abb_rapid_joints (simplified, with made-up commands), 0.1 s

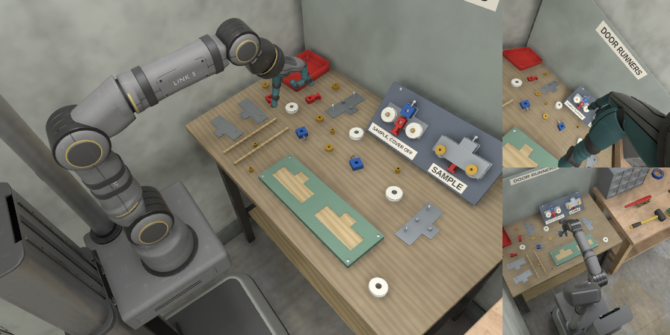R joints 0 -10 -3 99 2 53 -4, 462 -8 325, 0 0 -100, 100 0 0, 60, tips 13 -11 103, 13 89 104, 5 36 63. Torso joints 542. Base. Camera 124 -568 891, 21 60 -77, 84 -52 -17
MoveAbsJ [-0.1,-9.7,-3.0,99.5,1.7,53.2,-3.6], v10, fine, tool0;
g_MoveTo 60.4;
Set_thumb [12.7,-10.6,103.2];
Set_index [13.0,88.8,103.9];
Set_middle [4.8,36.2,63.1];
Set_torso [541.6];
Set_base [0.0,0.0,0.0];

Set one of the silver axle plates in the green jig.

MoveAbsJ [-0.1,-9.5,-3.0,99.3,1.6,53.3,-3.6], v200, fine, tool0;
Set_thumb [12.6,-10.3,103.3];
Set_index [12.9,88.9,104.2];
Set_middle [4.8,36.1,62.9];
Set_base [27.5,25.5,1.0];
